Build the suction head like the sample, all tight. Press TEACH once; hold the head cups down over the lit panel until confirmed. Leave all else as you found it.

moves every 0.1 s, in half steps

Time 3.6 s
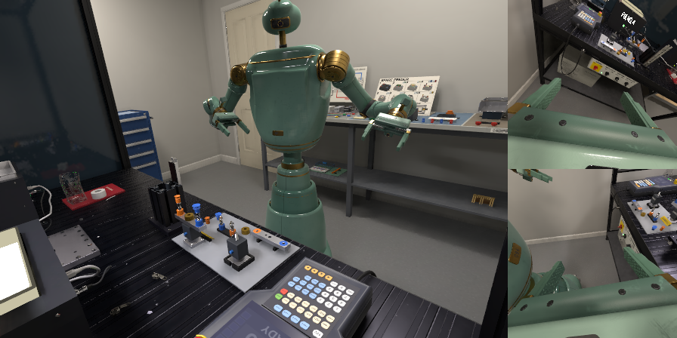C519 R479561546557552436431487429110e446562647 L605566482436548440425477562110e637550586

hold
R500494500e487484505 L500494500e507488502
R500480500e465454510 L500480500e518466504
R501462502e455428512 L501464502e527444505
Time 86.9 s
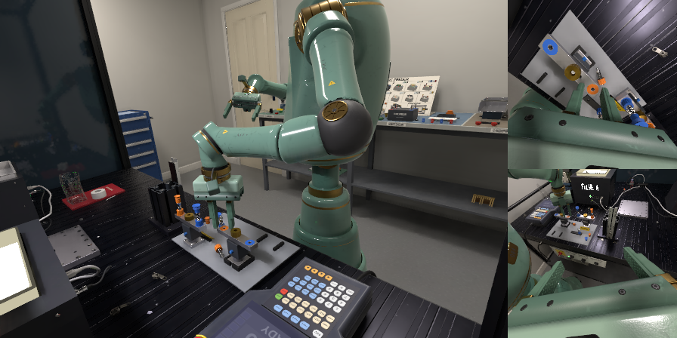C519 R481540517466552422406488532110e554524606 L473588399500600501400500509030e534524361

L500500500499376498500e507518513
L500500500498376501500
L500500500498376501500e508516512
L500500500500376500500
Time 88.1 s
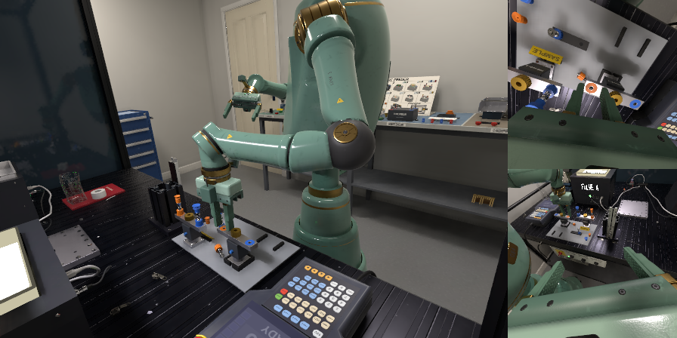C519 R481540517466552422406487532110e554524606 L473588399500600500586500448030e538533369

L501500502500424500500
hold
L500498500500496500500
hold
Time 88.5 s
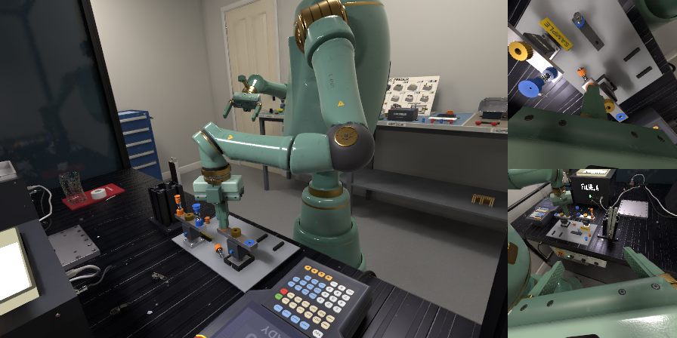C519 R481540517466552422406488532110e554524606 L473588399500600500598500480000e539534370

hold
hold
L500500500500550500500e499498496
L500500500500600500500
L500500500500622500500e493486486
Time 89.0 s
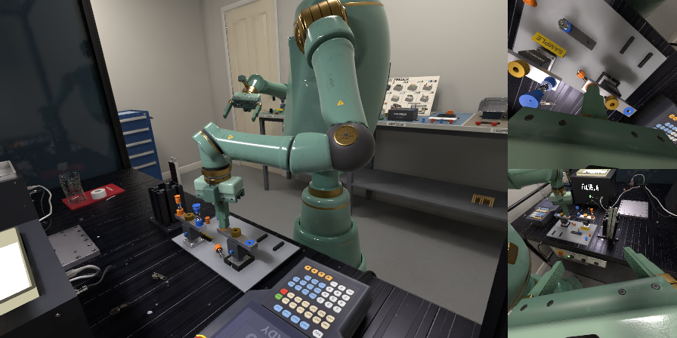C519 R481540517466552422406488532110e554524606 L473588400500600500585500448000e538533369

L500498500502624499500
L500500500502624499500e493484486
L499500498500624500500
L500500500500624500500e494486489
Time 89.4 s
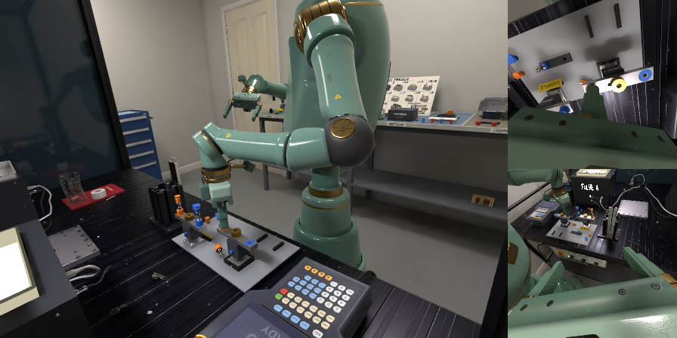C519 R481540517466552422406487532110e554524606 L473588400500600500524500403000e537530365

L500498500500624500500
L500498500500624500500e494488489
L500500500502624499500
L500500500502624499500e492488490
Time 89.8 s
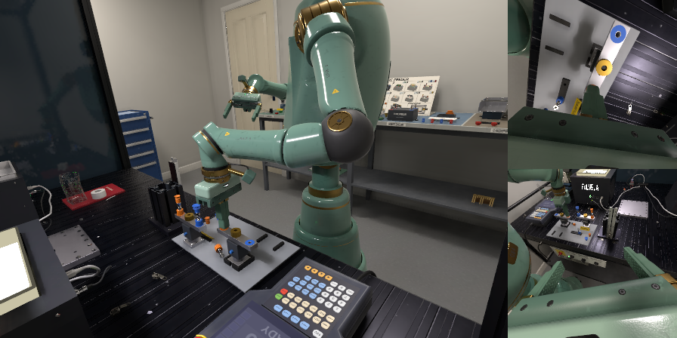C519 R481540517466552422406488532110e554524606 L473588400500600500439500421000e535527363

L500498500500626500500
L500498500500626500500e492486490
L500498500500624500500
L502500499500624500500e495488491
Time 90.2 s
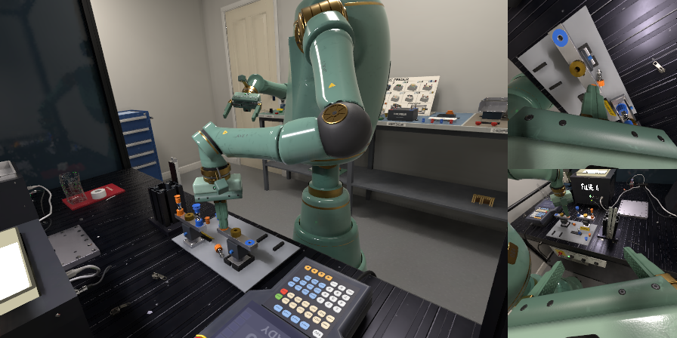C519 R481540517466552422406487532110e554524606 L473588400500600500400500498000e533524361

L500500500500624500500
L500500500502624499500e495490493
L499498498502624499500
L502500499500624500500
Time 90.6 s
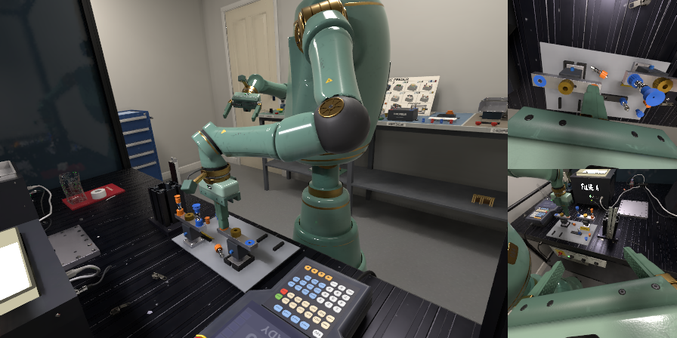C519 R481540517466552422406487532110e554524606 L473588400500600500436500577000e532521359

L500500500500624500500e494490494
L500500500502624499500
L500500500502624499500
L500498500501624502500e496490495
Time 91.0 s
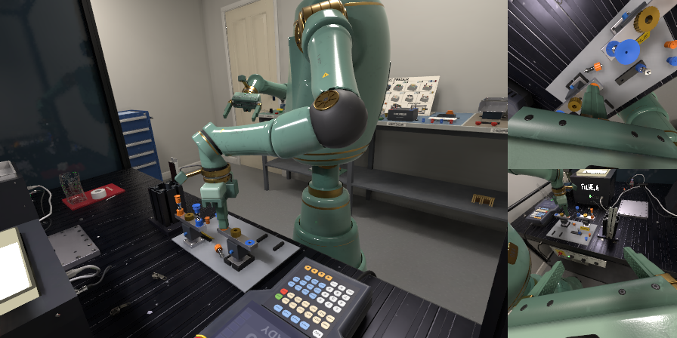C519 R481540517466552422406488532110e554524606 L473588399501600500520500598000e530518358

L500498500500616500530
L501500502502574499500
L500500500502530499500
hold
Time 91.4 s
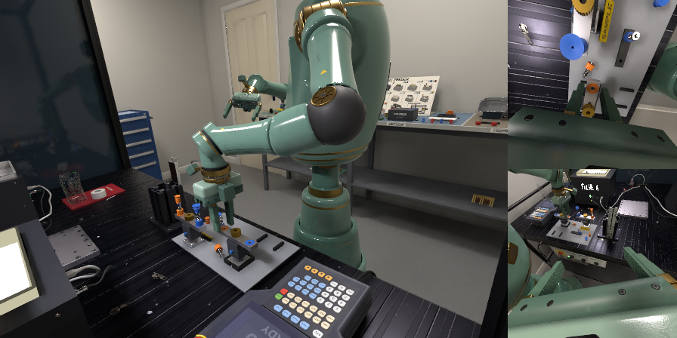C519 R481540517466552422406487532110e554524606 L473588400500600500577500564030e529517357

L502498499500492500500
L500498500498452501500
L500500500498410501500e506512506
L500500500500386500500
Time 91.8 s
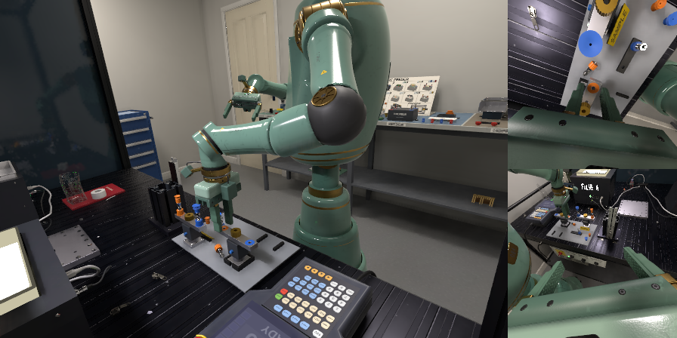C519 R481540517466552422406487532110e554524606 L473588399500600500552500585030e530518357

L502500499500382500500e509514507
L500500500500382500500
L501500502500382500500e509514507
L500500500498382501500
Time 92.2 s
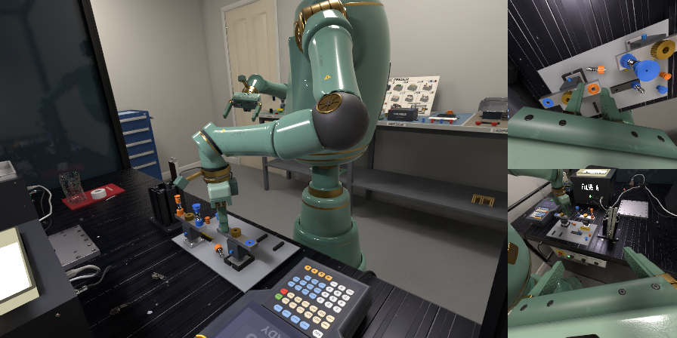C519 R481540517466552422406488532110e554524606 L473588400500600501470499596030e531520359

L502498499498382501500e507512508
L500498500500384500500
L501500502500384500500e508514510
L500500500498382501500
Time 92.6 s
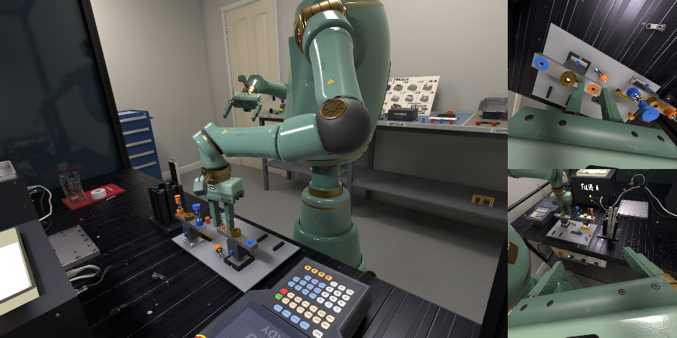C519 R481540517466552422406487532110e554524606 L473588400500600500409500541030e533523360

L502500499500382500500e508514510
L502500499500382500500
L500500500500382500500e506516511
L500500500500382500500
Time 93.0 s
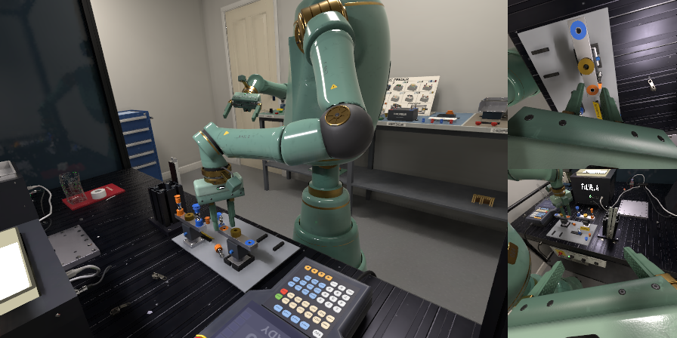C519 R481540517466552422406488532110e554524606 L473588399500600500409500459030e535525362

L500500500500382500500e507516513
L500498500499382498500
L503500501499384498500e507516513
L500500500498384501500
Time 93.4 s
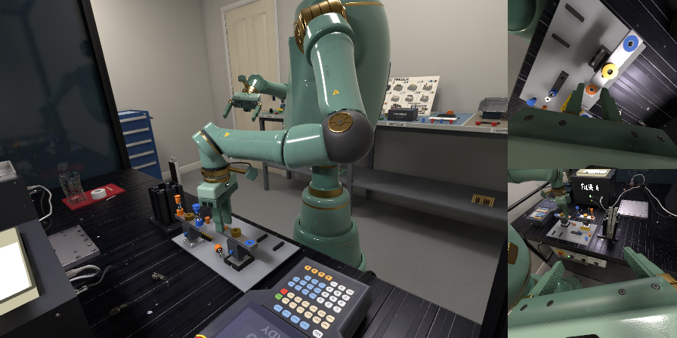C519 R481540517466552422406487532110e554524606 L473588399500600500471500404030e536528364

L500500500498382501500e509516514
L500498500500382500500
L503500501500382500500e510516516
L502500499500382500500
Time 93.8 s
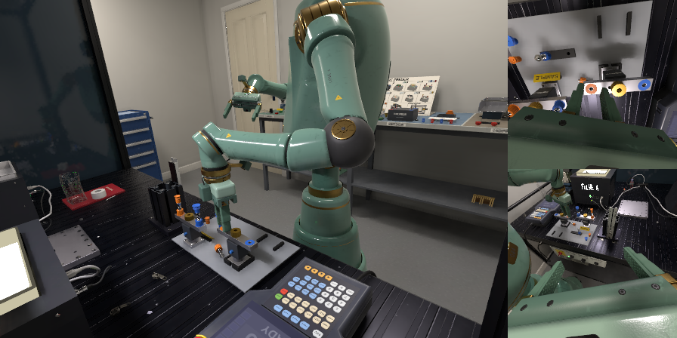C519 R481540517466552422406487532110e554524606 L473588399500600500552500415030e538531367

L500500500500382500500e508518516
L500500500498382501500
L501500502498390501470e506516517
L500498500500430500500
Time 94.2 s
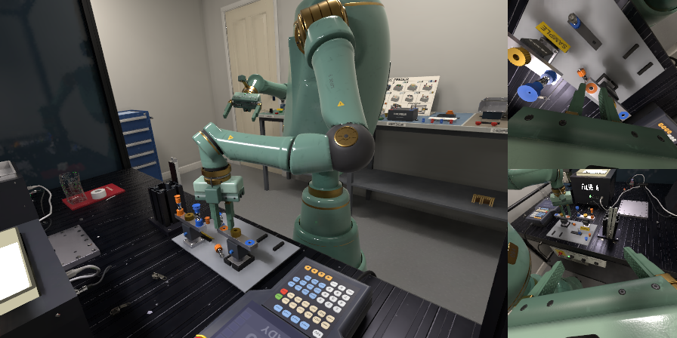C519 R481540517466552422406488532110e554524606 L473588399500600500598500481009e539535370

hold
L502500499500496500500
L500500500500508500500
L500500500500548500500
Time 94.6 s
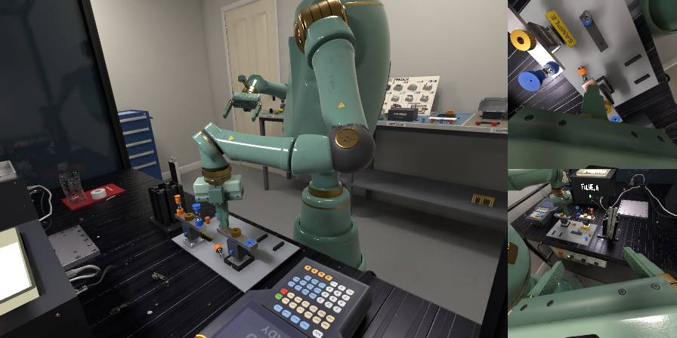C519 R481540517466552422406488532110e554524606 L473588400500600500600500492000e539535371

L500498500500590500500e494490489
L500498500500612500500
L500500500500618500500
L500500500500618500500e493486486
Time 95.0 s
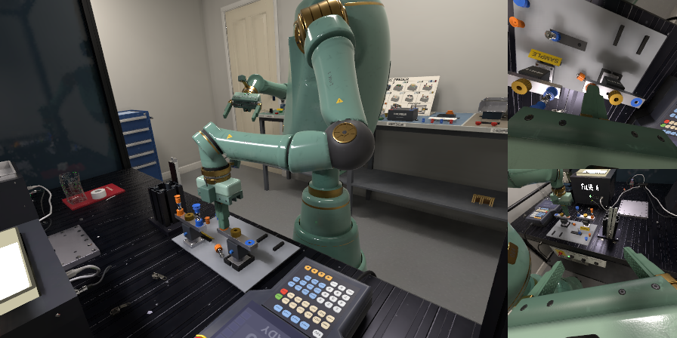C519 R481540517466552422406488532110e554524606 L473588400500600500569500427000e538532367

L500500500502618499500
L500498500502618499500e494486489
L499498498500618500500
L500500500500618500500e494486489
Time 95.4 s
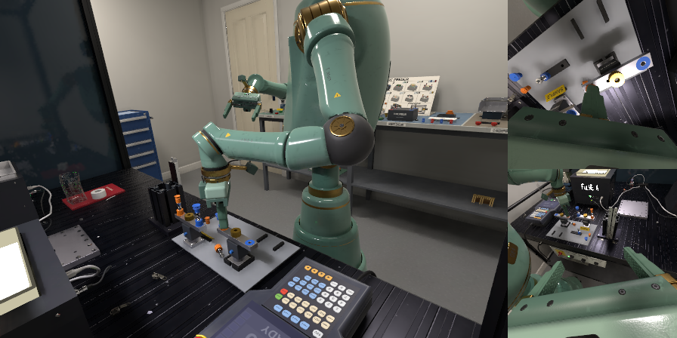C519 R481540517466552422406487532110e554524606 L473588400500600500491500400000e536529365

L502500499500618500500
L500500500502616499500e494488489
L500498500502616499500
L500500500500618500500e492488490
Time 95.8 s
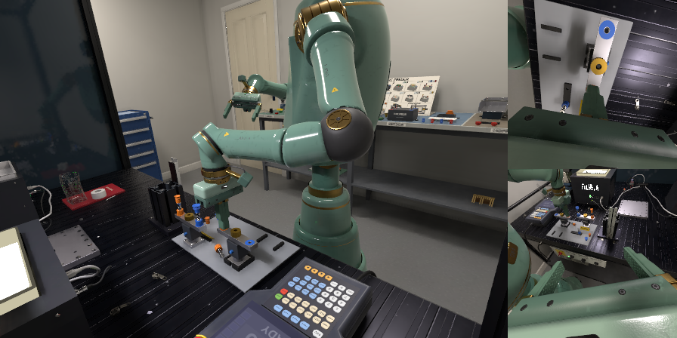C519 R481540517466552422406488532110e554524606 L473589400500600500420500441000e535526363

L500498500500618500500
L500500500500618500500e493490492
L500500500500618500500
L500500500500618500500e495490493
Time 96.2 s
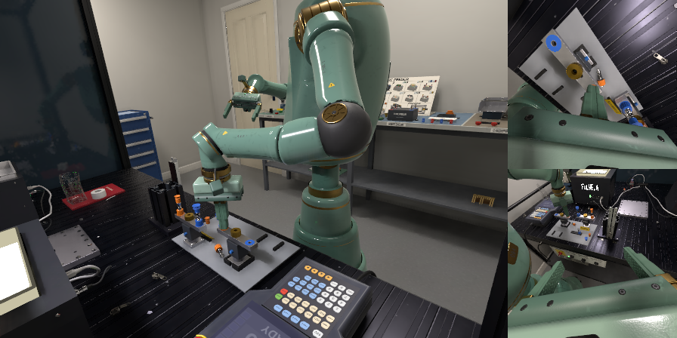C519 R481540517466552422406488532110e554524606 L473589400500600500402500522000e533523361

L500498500502618499500
L500498500502618499500e495488493
L500498500500618500500
L502500499500618500500
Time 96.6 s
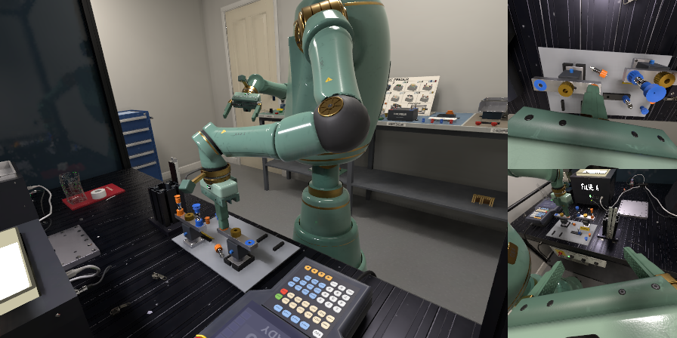C519 R481540517466552422406487532110e554524606 L473588400500600500443500582000e531521359

L500500500500616500500e495490493
L500500500502616499500
L500500500502618499500e496492495
L500498500502618499500
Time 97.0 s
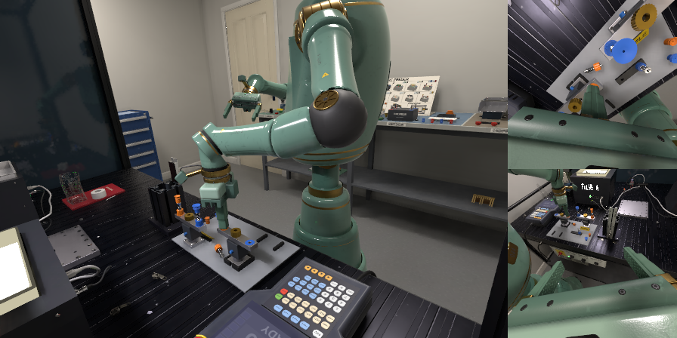C519 R481540517466552422406488532110e554524606 L473589400500600500523500597000e530519358

L500498500500610500500
L500498500500570500500
L500500500500528500500
hold
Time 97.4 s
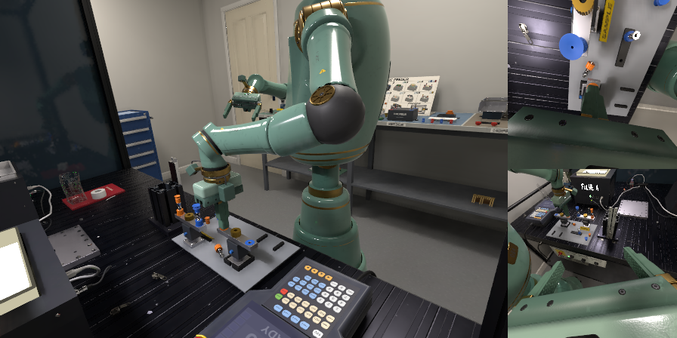C519 R481540517466552422406487532110e554524606 L473589400500600500577500564000e529517357

hold
L502500499500520500500e504502501
L502500499502540499500
L500500500502532499500
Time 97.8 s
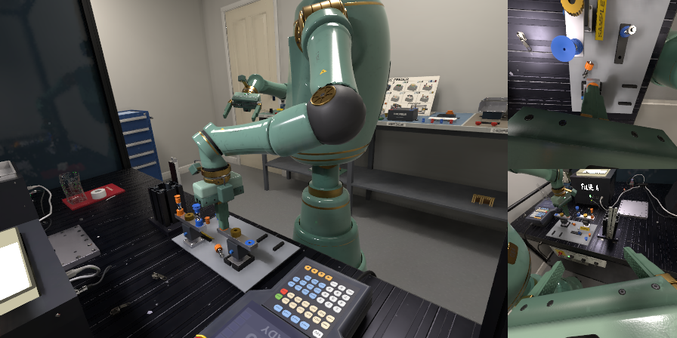C519 R481540517466552422406487532110e554524606 L473589399500600500585500553000e529517357

L500498500500512500500
hold
hold
L500492500
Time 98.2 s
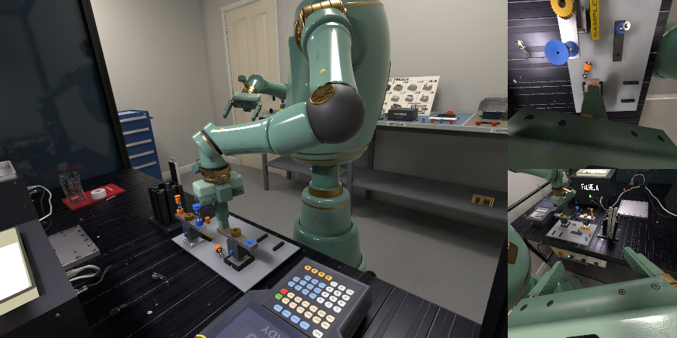C519 R481540517466552422406488532110e554524606 L473588399500600500588500548000e529517357

L501486502498496501514
L498482507494476502506
L500486517489452504496
L500494530482428509500e487542528
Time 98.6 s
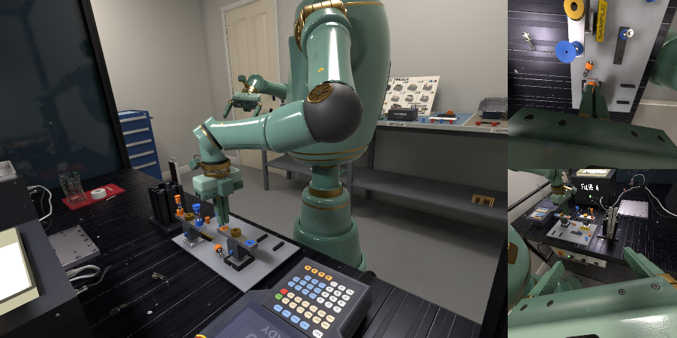C519 R481540517466552422406487532110e554524606 L473586401499600496578503562007e527517357

L499500540476410515505e483562547
L499506545475400519500e480570558
L499508545475400526505e480570564
L500514542477400530500e485570571
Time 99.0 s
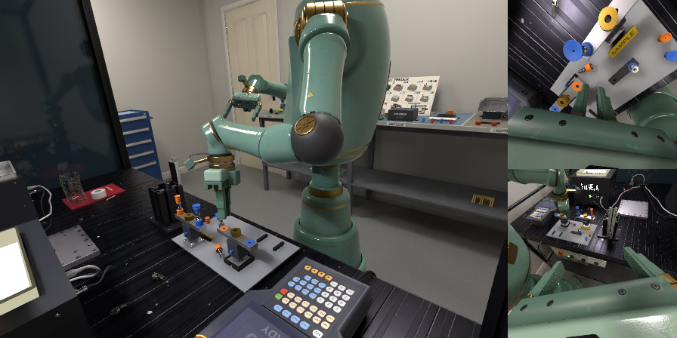C519 R481540517466552422406487532110e554524606 L473586408496598480530520593017e524530368

L498518541479402535504e492568579
L494528530478404540500e505564579
L489536512480406545505e514556576
L490538489481408549500e523542560
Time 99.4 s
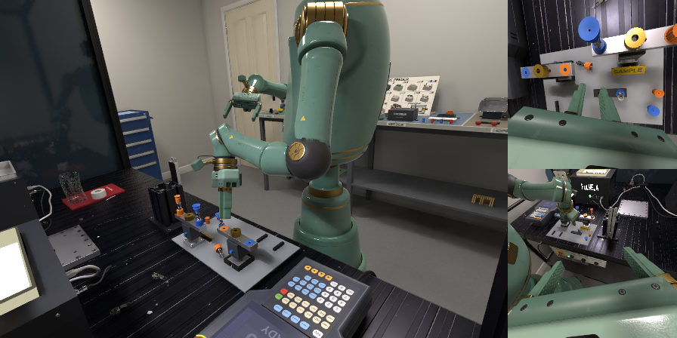C519 R481540517466552422406488532110e554524606 L471592415491591459449532580026e524543384

L489536470481410553504e524528544
L489532457482414557500
L491528457485422558500
L493522462488440549500
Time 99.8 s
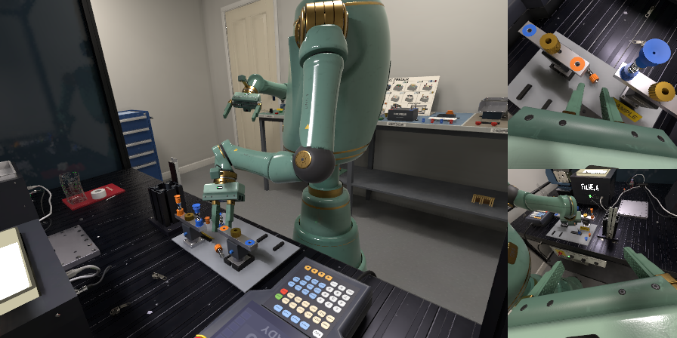C519 R481540517466552422406487532110e554524606 L468599408488581442405508530030e528548392

L494516472491460535500
L497508484496480518500
L500502494498494507503
hold
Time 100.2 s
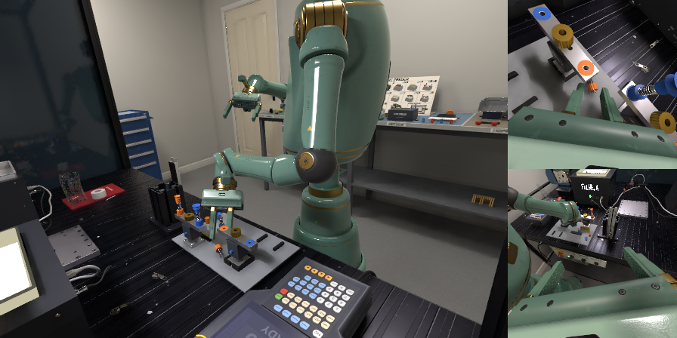C519 R481540517466552422406488532110e554524606 L467601405487576437401493512030e530549393

hold
hold
hold
L497512492
L492524484500498500500
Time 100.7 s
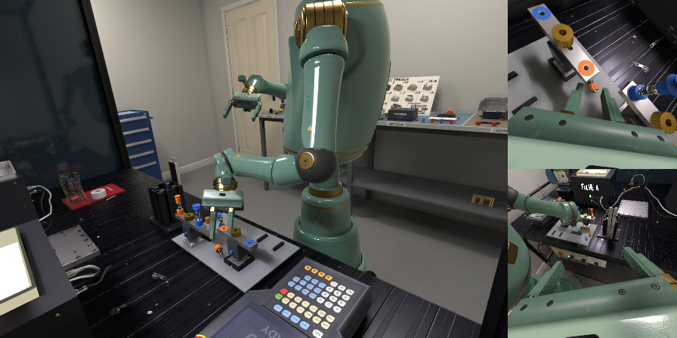C519 R481540517466552422406487532110e554524606 L467602404487576437401493512033e529549393

L491528480
L493524481
L498514488
hold
